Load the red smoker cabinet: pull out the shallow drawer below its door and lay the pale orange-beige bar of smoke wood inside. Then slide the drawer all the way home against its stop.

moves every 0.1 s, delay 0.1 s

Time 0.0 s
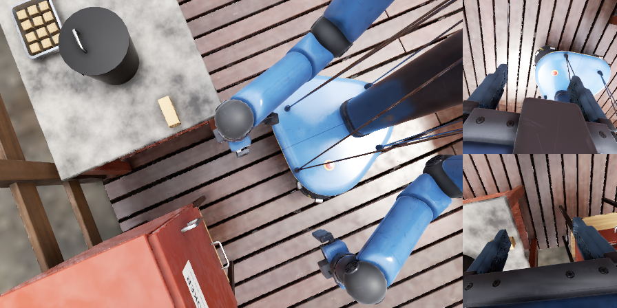C586 R500698276500600500540500408094e555663328 L561702199500600500460500592094e620666249

hold
R497500503499503499500 L497501499498502500500
R492500507498508497497 L491503498495506501494
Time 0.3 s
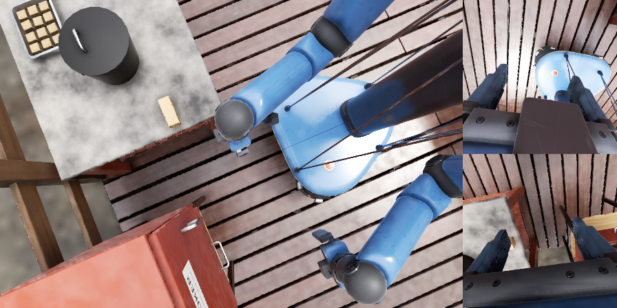C586 R500698276500600500539500408094e555663328 L561702199500600500460500592094e620666249

R485500512497515494500 L485505497490511502500
R478500517495522492495 L479506495487514503489
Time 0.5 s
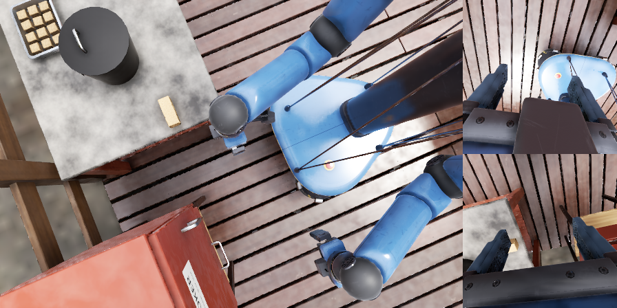C586 R498698278503600498532497405094e554663329 L559703198499600495466505594092e620666249

R475499520494526490500 L475507494485517503500
R473499521494527490500 L473508494483519503496
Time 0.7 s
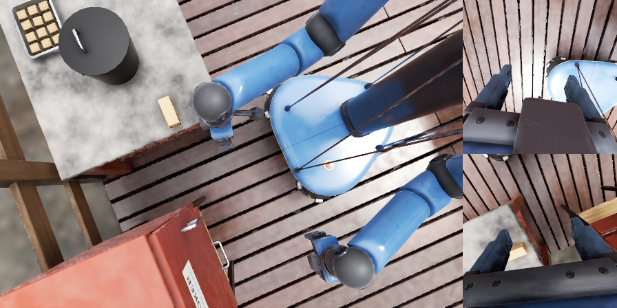C586 R492698282509599492513491401089e551662329 L553705197495599484477514596083e621666249

R472500521494527490500 L472509494482520504500
R472499521494527490496 L471508494482520504495
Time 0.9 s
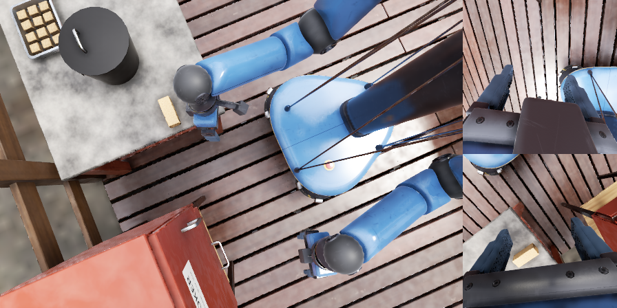C586 R486698287515598485492486401089e547661330 L547707196490596472491527596079e622666249

R472499521494527490500 L470507495482520504500
R472499521494528490500 L470507495482520504496
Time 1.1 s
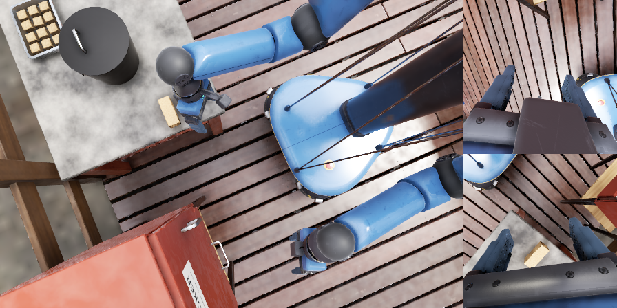C586 R480698291519595477471483406085e543660332 L541709195482591462504539592074e624665249

R471499521494528490500 L470508495482520504500
R471499521494527490496 L470507495482520505495
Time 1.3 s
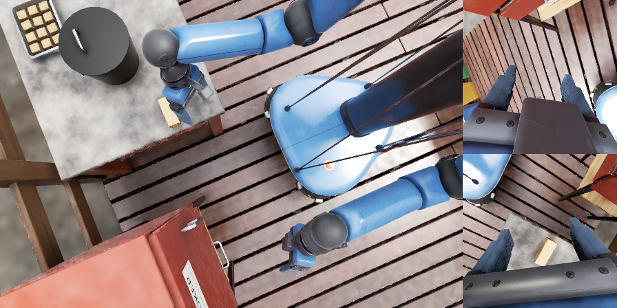C586 R474698296520593468450482416085e539659334 L534710194473584453517552584070e624665249

R470498521494527490500 L470507495482519505500
R470498521494527490500 L470507496482519504496
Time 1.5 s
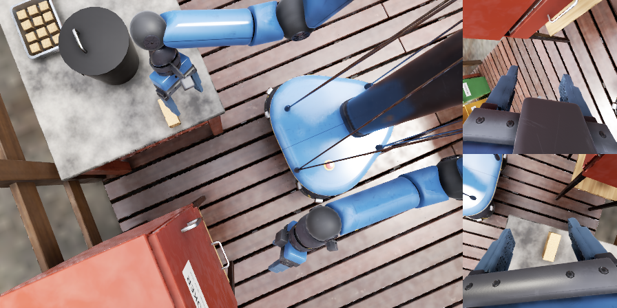C586 R467698301520589460432483429081e534658337 L527712193463576447527563573065e625665249

R470499521494527490500 L470507497483520504500
R469499521494528491496 L471506497483520504496
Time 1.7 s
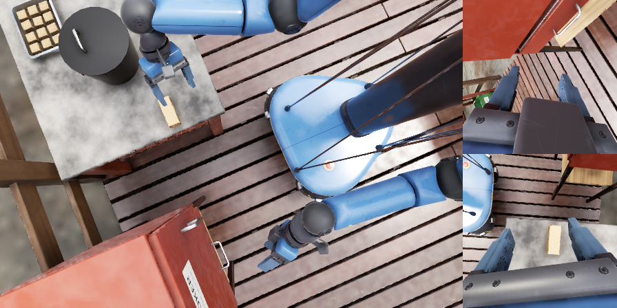C586 R460698305518585451417486445081e530656340 L521714192453568443534573559061e625665248

R469498520494527491500 L472506497483519504500
R471499520494526491500 L473505498484517503500
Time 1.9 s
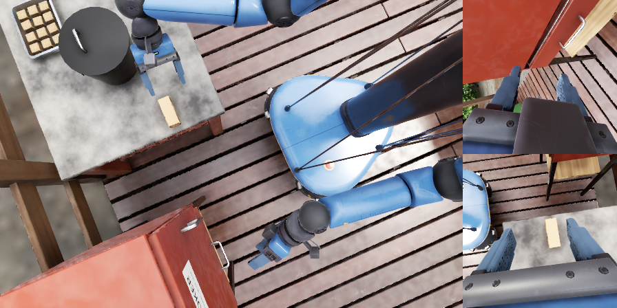C586 R454697310513582444407491465077e527654343 L514715191443559443540581543057e623666248

R476499517495522492500 L478505499487514503500
R482499512497515495500 L484504499490511502500
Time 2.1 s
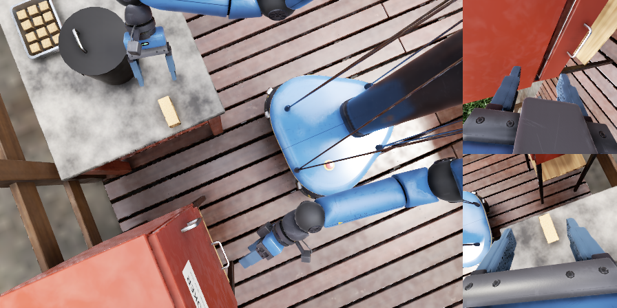C586 R447697314507578438401496484077e523652346 L508716191435551444543586529057e621666247

R490499507498509497500 L491502499494507501500
L497500500498503501497
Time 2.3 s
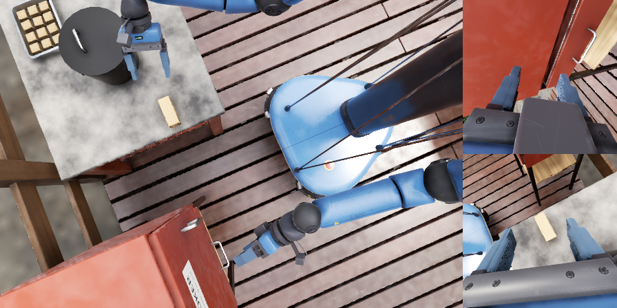C586 R444697317504577436400500493077e522651348 L505717191430547446544588520057e619666247

L501500500500500501497
R500500500 L501500500500500500497
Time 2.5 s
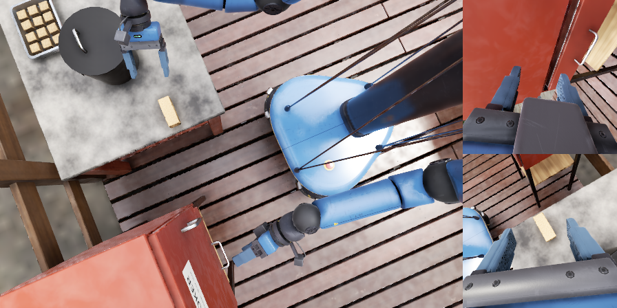C586 R444697317504576436400501495077e521650348 L505717191429546447543588518057e619666247

L500500500500500500497
hold
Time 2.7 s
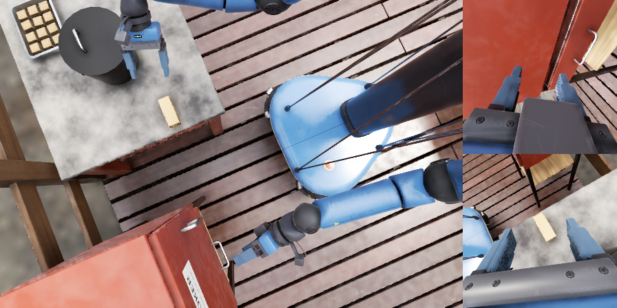C586 R444697317504576436400500495077e521650348 L505717191429546447543588518054e619666247

hold
hold
R500503500e500504500 L500503500e500504500
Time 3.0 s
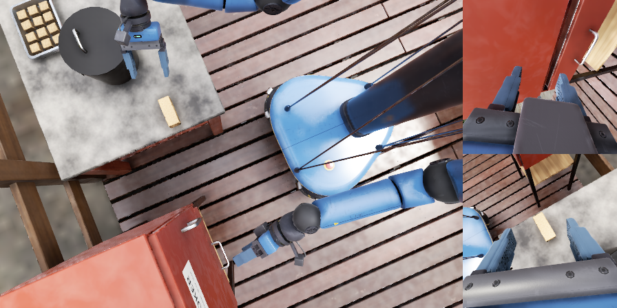C586 R444697317504576436400500495077e521650348 L505717191429546447543588518054e619666247

R500510500e500511500 L500510500e500511500
R500517500e501518500 L500517500e500518500
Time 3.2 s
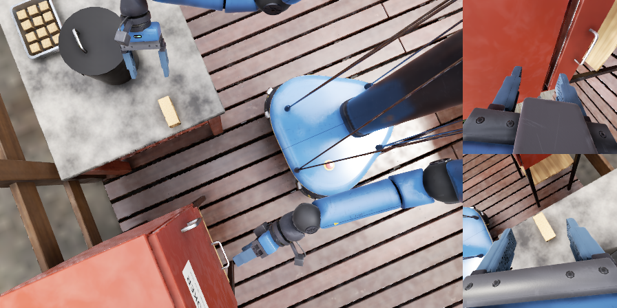C586 R444697317504576436400500495077e521651348 L505717191429546446543588518054e619666247

R500522500e501521500 L500522500e500521500
R500527500e500521500 L500527500e498521499
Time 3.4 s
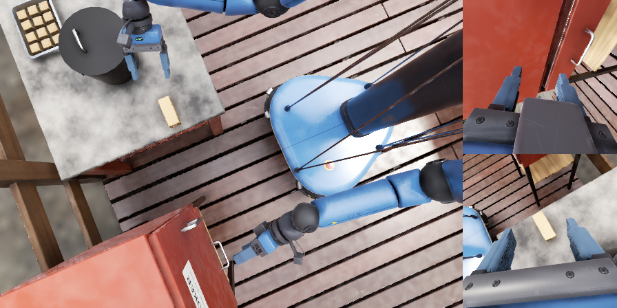C586 R444702317504577436400500495077e521655348 L505722191429546447543588519054e619670247

R500524500e500520500 L500524500e499520500
R500520500e500520500 L500520500e500520500
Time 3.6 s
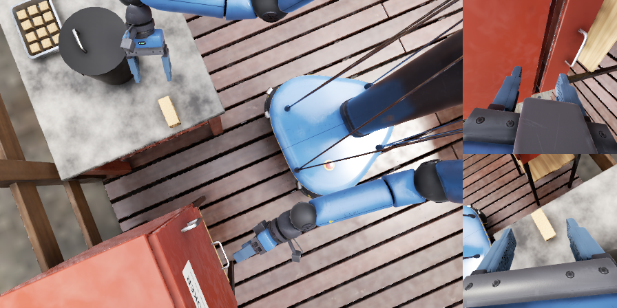C586 R444708317504576436400500495077e521659348 L505728191429546447543588519054e619675246

R500519500e500521500 L501519500e500520500
R501521500e501521500 L501521500e500520500
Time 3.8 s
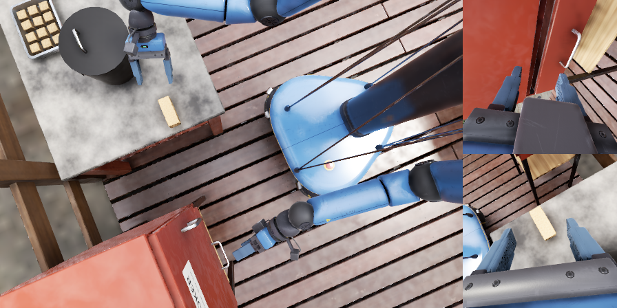C586 R444712317504576436400500495077e521664348 L505732191429546447543588518054e618679246

R500520500e501521500 L500521500e500520500
R500519500e500521500 L500519500e500521500
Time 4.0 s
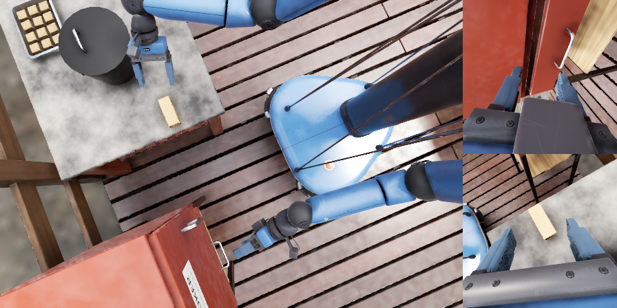C586 R444717317504576436400500495077e521668348 L505737191429546446543588519054e619684246

R500520500e500521500 L500520500e500521500
R500520500e501521500 L500520500e500520500
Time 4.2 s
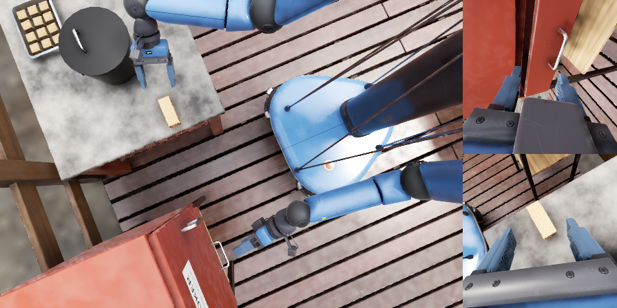C586 R444721317504577436400500495077e521673348 L505741191429546446543588518054e619688246

R500520500e500521500 L500520500e500520500
R500517500e501521500 L500517500e501521500
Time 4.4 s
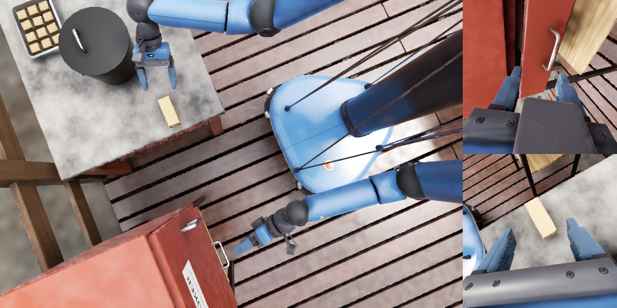C586 R444726317504576436400500495077e521678348 L505746191429546446543588519054e618693246

R500512500e501520500 L500512500e502519501
R501506500e501511500 L500506500e501511500
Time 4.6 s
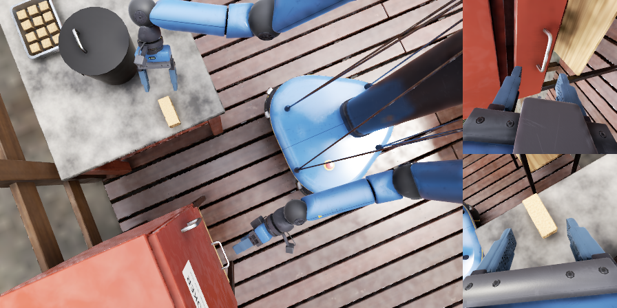C586 R444730317504576436400500495077e521682348 L505750191429546446543588519054e619698246

hold
hold
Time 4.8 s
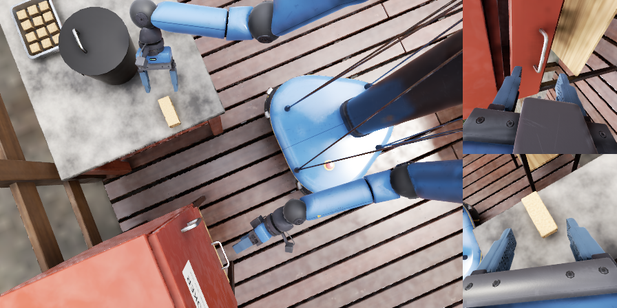C586 R444732317504577436400500495077e521685348 L505752191429546446543588519054e619701247

hold
hold
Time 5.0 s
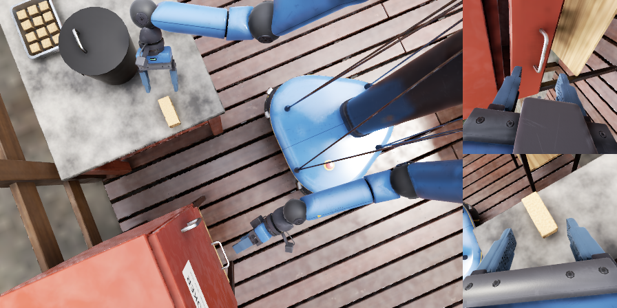C586 R444731317504576436400500495077e521685348 L505752191429546446543588519054e619700247

R500508495 L495504497500500500491
R501517489 L488509493500500500476
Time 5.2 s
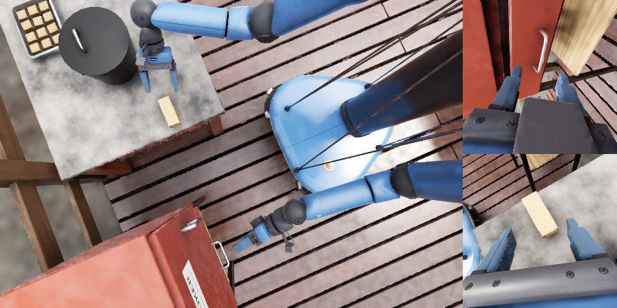C586 R444732317504576436400500495077e521685348 L505752191429546446543588519054e619700247

R502527482500499500500 L481513489
R502533478 L478517486500500500472
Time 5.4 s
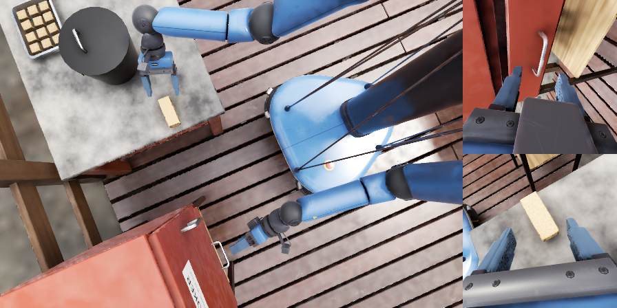C586 R444737314504576436400500495077e521685347 L501754189429546446543588518046e616700245

R501530479 L479516486
R501524481500500500472 L481514487501500499488
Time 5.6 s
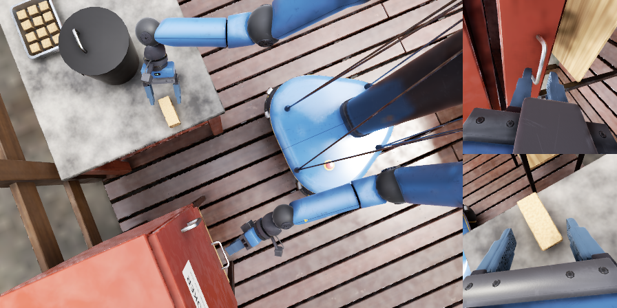C586 R444742310504576436400500494077e521685345 L498757186429545446543589518025e609700243

R502519485 L485510489
R502515488 L489507492500500500500
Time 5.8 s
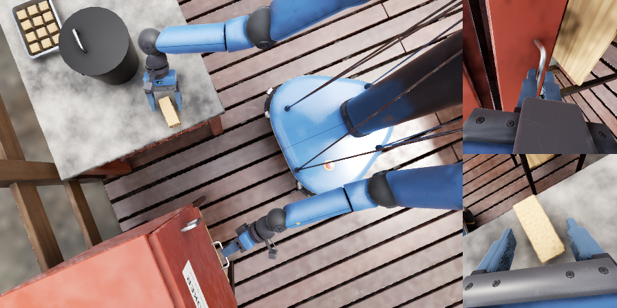C586 R444748305505576436400501494077e519684344 L493760183429546447543588519014e603699241

R500508493 L494504496
L498501499
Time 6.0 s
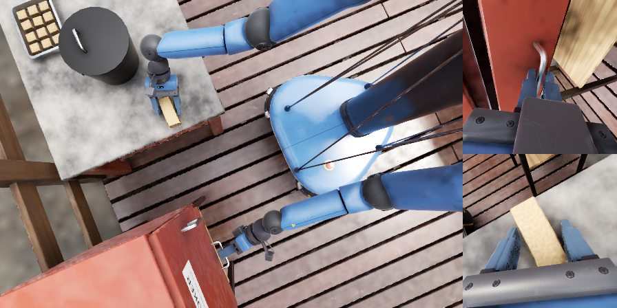C586 R445752302505576436400501494055e519683343 L490762181429546447543588519013e599699239

hold
R501500501500500501460 L501500500500500500487
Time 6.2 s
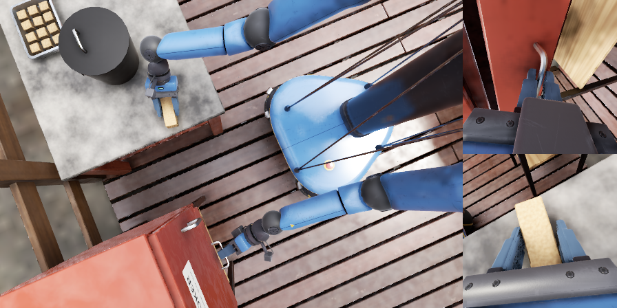C586 R445752302505576436400501494049e518683342 L490762181429546447543588519013e598699239

R501500500500500501460
R500500500500500500490 L500500500
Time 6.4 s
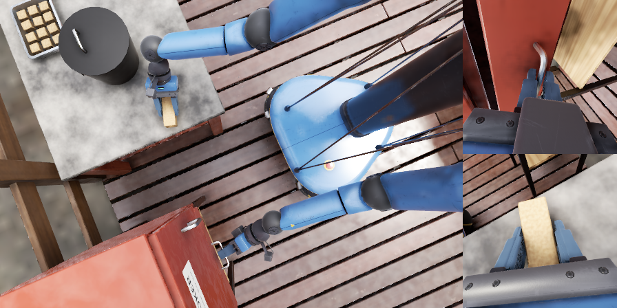C586 R445752302504576436400500494044e519683342 L490762181429546447543588519013e598699239

R500500500500500500490
R500500500500500500490
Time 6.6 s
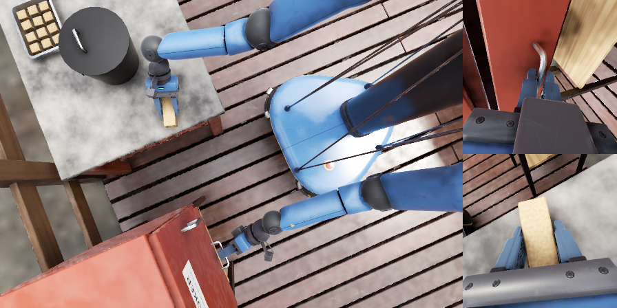C586 R445752302504576436400500494043e519683342 L490762181429546447543588519010e598699239

hold
hold
hold
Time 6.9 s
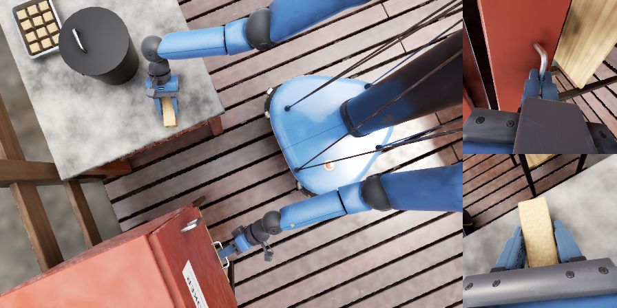C586 R445752302504576436400500494043e519683342 L490762181429546447543588519008e598699238

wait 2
R505492497 L507500503
R511482493 L516500507
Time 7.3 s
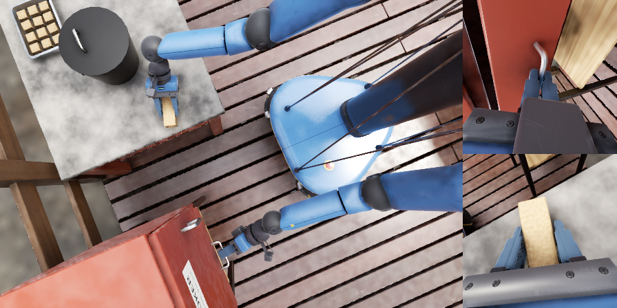C586 R445752302504576436400500494043e519683342 L490762181429546447543588519008e598699238

R518473486 L526500511
R524468480500501500500 L532500514
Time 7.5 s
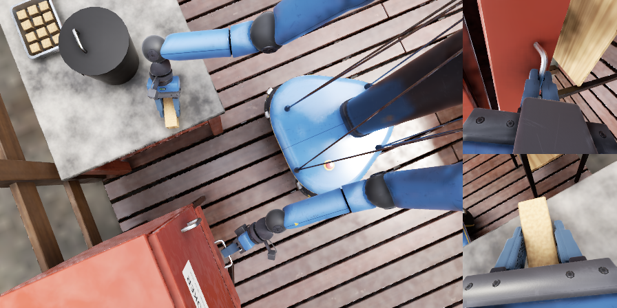C586 R447749301504577436400500494043e523686342 L493762182429546447543588519008e601699240

R529471471500502500500 L538500517
R530478464499502499500 L541500518
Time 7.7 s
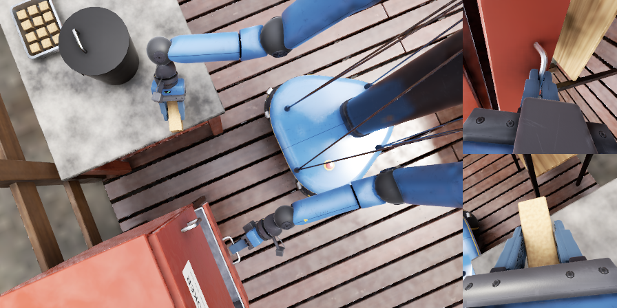C586 R453740295503577436400500495043e530690341 L501762186429546447543588519008e608700243

R530487459499503499500 L542500519
R528495457499504500500 L542500519
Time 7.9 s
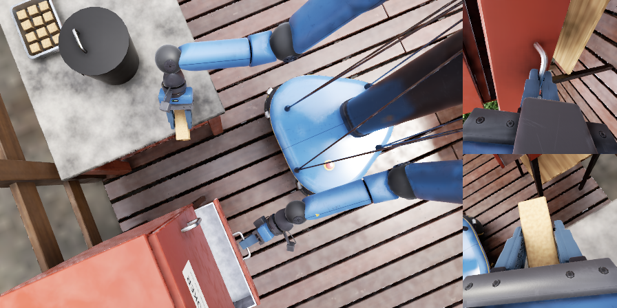C586 R460736286502577436400500497043e536693338 L511762190429546446543588519008e617700246

R528499455500504500500 L543500519
R528499455500504500500 L543500519
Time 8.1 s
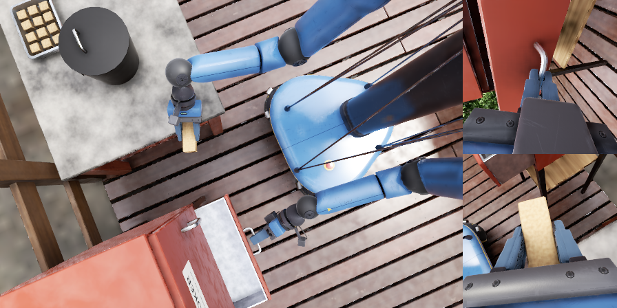C586 R465736279500577436400500500043e542695336 L517762193429546446543588519008e626700249

R527499455499505500500 L542500519
R527499456499505500500 L541500518
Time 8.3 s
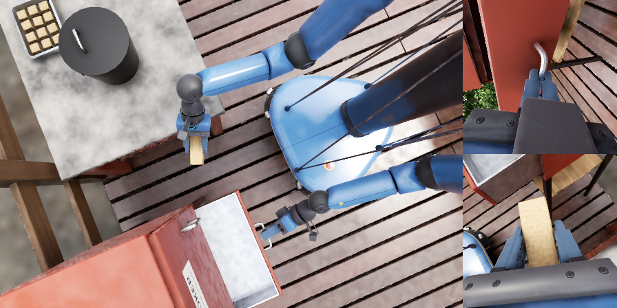C586 R472736266498577436400500504043e546696334 L529762198429546446543588519008e635698252

R527499456500504500500 L538500517
R528499456500504500500 L533500514
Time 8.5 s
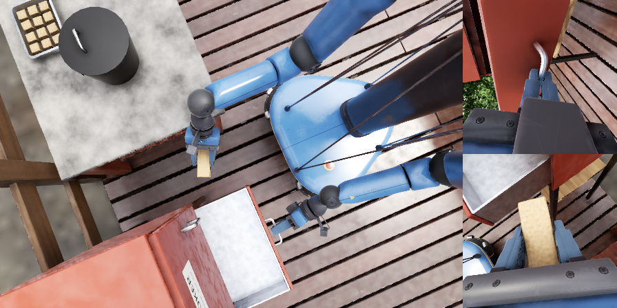C586 R478736256496577436400500507043e550697333 L538762202429546446543588519008e643695255

R528499455499505500500 L525500511
R527499455499505500500 L517500508
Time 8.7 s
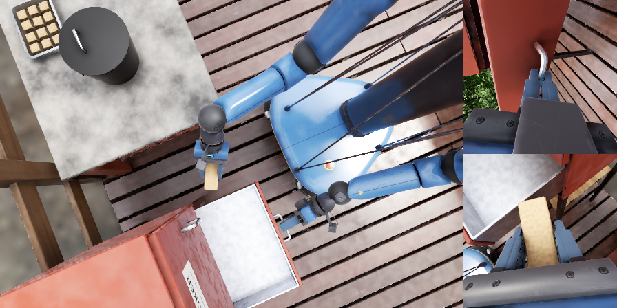C586 R484736246493577437401500511043e552697331 L544762205429546446543588519008e649693256

R527499456500504500500 L509500504
R527499456500504500500
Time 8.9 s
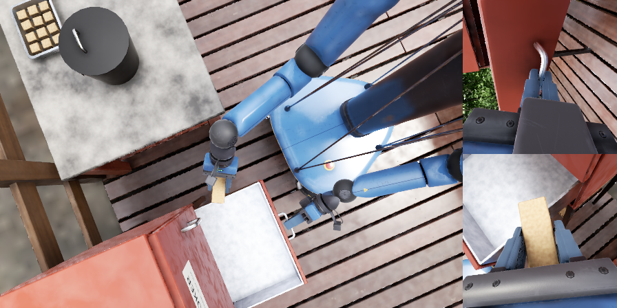C586 R490736236491577437401500515043e554697328 L547762206429546446543588519008e653692256

R527499455499504500500
R527499456499504500500
